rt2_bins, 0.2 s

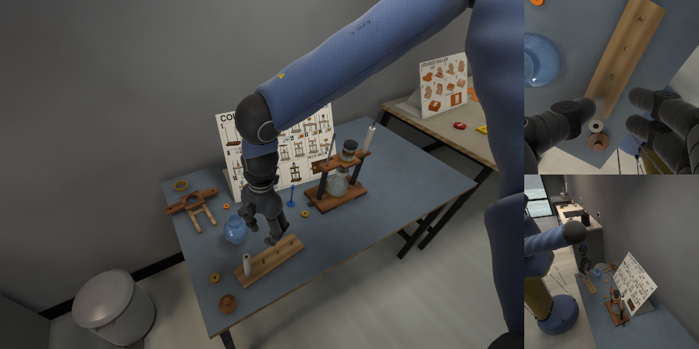R 516 -87 191, -1 -2 -100, -68 -74 2, 30, tips 0 -27 177, 15 25 178, -15 26 178. Base. Head -10 43. Camera 138 -20 773, 72 -13 -69, -18 -98 0

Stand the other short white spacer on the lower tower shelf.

0 112 153 111 128 128 127 206 128 128 128 128 128 128 128 128 128 128 128 128 128 128
